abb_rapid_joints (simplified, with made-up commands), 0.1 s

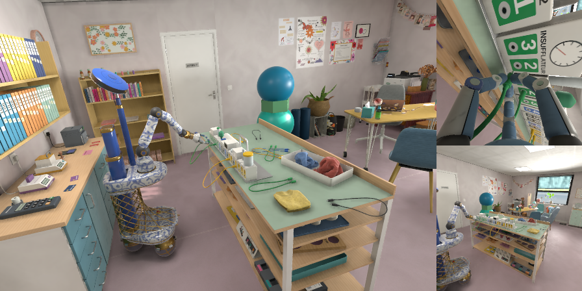R joints -11 24 13 121 51 -37 6, 640 121 907, 89 -10 -46, 27 -70 66, 9, tips 0 -13 145, 9 6 145, -13 7 146. Torso joints 405. Base. Camera 255 -1925 1660, 21 91 -36, 96 -26 -8
MoveAbsJ [-10.6,23.6,13.2,120.7,50.8,-37.4,6.5], v10, fine, tool0;
g_MoveTo 9.2;
Set_thumb [0.0,-12.8,145.1];
Set_index [9.0,5.5,145.1];
Set_middle [-12.8,6.7,145.6];
Set_torso [405.5];
Set_base [0.0,0.0,0.0];

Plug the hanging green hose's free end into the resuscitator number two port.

MoveAbsJ [-10.6,23.6,13.2,120.7,50.8,-37.3,6.4], v10, fine, tool0;
g_MoveTo 19.7;
Set_thumb [-1.0,11.2,129.2];
Set_index [-17.9,-10.5,123.1];
Set_middle [16.3,-14.3,120.6];
